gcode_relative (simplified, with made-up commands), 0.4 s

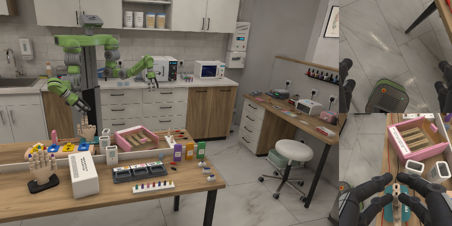R 561 -405 246, 38 58 -72, 83 -55 0, 5, tips 19 -11 147, 18 10 147, -18 12 147, -18 -12 147. L 542 283 261, 27 2 -96, 45 -89 10, 126, tips 18 74 147, 18 -74 147, -18 -74 147, -18 74 147. Base. Camera 1874 -1184 836, -57 73 -38, 78 63 5

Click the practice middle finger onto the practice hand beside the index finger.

T1 G91 G1 X0.1 Y-0.3 Z-2.6 A0.0 B0.0 C0.0 S0.0
T1 M100 (thumb) 0.0 4.8 0.0
T1 M100 (index) 0.0 -4.1 -0.8
T1 M100 (middle) 0.0 -5.3 0.1
T1 M100 (ring) 0.0 4.3 0.1
